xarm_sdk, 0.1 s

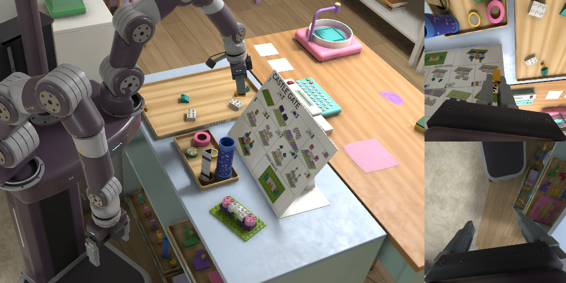R 323 -133 148, 0 0 -100, 0 100 0, 94. L 230 576 229, 16 16 -97, -67 74 1, 15. Base. Camera 985 -687 1325, -41 61 -68, 79 61 7
right.set_servo_cartesian([323.2, -133.4, 147.9, -179.9, -0.1, -180.0])
right.set_gripper_position(850)
left.set_servo_cartesian([230.2, 575.9, 229.3, 179.5, 13.1, -137.8])
left.set_gripper_position(137)
base.move(0.0, 0.0, 0.0)

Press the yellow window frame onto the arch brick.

right.set_servo_cartesian([323.2, -133.3, 147.9, -179.9, -0.1, -180.0])
left.set_servo_cartesian([261.0, 530.4, 239.1, 180.0, 13.2, -145.2])
left.set_gripper_position(0)
